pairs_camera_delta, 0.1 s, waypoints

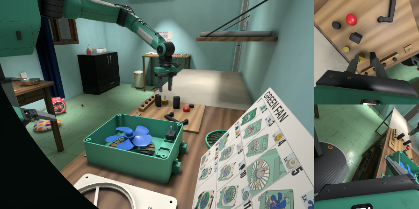R -395 82 584, 28 24 93, 77 -63 -7, 110. L 45 -84 952, 1 93 37, -89 17 -41, 45. Base. Camera 1153, -1 -93 -37

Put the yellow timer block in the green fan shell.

R: position x=+0 y=+0 z=+0 rotation rx=+0.0 ry=+0.0 rz=-0.1 | L: position x=+0 y=-5 z=+29 rotation rx=+0.1 ry=+8.2 rz=+3.2 | base forward=+0 left=+0 turn_left=+0.0
